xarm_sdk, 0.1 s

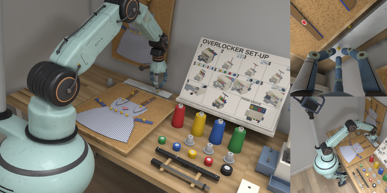R 609 -62 47, 11 -6 -99, 96 28 8, 18, tips 0 -17 147, 15 8 146, -14 9 147. Base. Camera -525 -574 668, 78 40 -49, 50 -86 9
arm.set_servo_cartesian([608.8, -62.1, 46.8, 175.2, 5.2, 105.8])
arm.set_gripper_position(107)
arm.move_thumb(0.0, -16.9, 146.7)
arm.move_index(15.0, 8.5, 146.4)
arm.move_middle(-14.4, 8.5, 146.6)
base.move(0.0, 0.0, 0.0)

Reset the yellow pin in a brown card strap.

arm.set_servo_cartesian([610.5, -63.0, 44.8, 177.1, 2.4, 97.9])
arm.move_thumb(0.0, -16.5, 146.7)
arm.move_index(14.9, 8.4, 146.5)
arm.move_middle(-14.6, 8.9, 146.6)
base.move(0.1, 0.0, 0.0)
